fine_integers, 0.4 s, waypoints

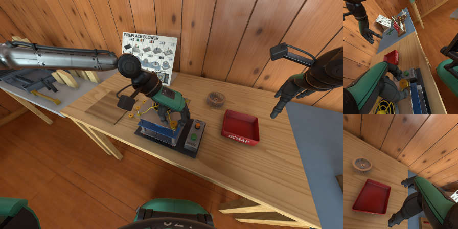R 441 -322 221, 0 0 -100, 82 -57 0, 96, tips 15 -12 123, 21 106 124, 4 106 125, -13 107 122, -28 104 102. L 385 22 169, 2 0 -100, 1 100 0, 33, tips 15 -23 125, 23 -70 125, 7 -70 125, -10 -40 66, -21 -39 59. Base. Head 4 41. Camera 140 6 487, 66 5 -75, 7 -100 -1
44084,-32229,22067,-27836,-14532,47,9600,1495,-1196,12309,2111,10565,12424,395,10619,12530,-1254,10669,12162,-2814,10437,10222,38466,2156,16869,169,31226,36,3263,1539,-2277,12454,2328,-7036,12532,671,-7045,12505,-1009,-4042,6596,-2114,-3863,5940,0,0,0,698,7166

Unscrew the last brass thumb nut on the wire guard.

44095,-32279,22050,-27829,-14530,47,9600,1493,-1193,12310,2112,10562,12425,393,10616,12531,-1256,10666,12164,-2815,10434,10224,38469,2020,16723,12847,28467,130,3265,1545,-2286,12455,2328,-7040,12530,673,-7048,12507,-1020,-4009,6542,-2077,-3867,5941,10,-7,-1,699,7160
